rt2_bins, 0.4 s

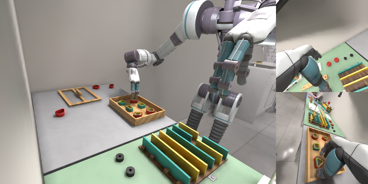R 413 -313 64, 0 -2 -100, 57 82 -2, 54, tips 22 20 153, 33 95 154, 9 95 154. L 598 280 332, 0 0 -100, -100 0 0, 119, tips 22 14 152, 30 -130 154, 6 -130 154. Base. Camera 991 404 416, -61 -72 -34, -78 63 7

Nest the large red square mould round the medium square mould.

0 136 89 143 127 127 74 131 128 128 128 128 128 128 128 128 128 128 128 128 128 128 128 0 128 128 128 128 128 128 128 128 128 128 128 128
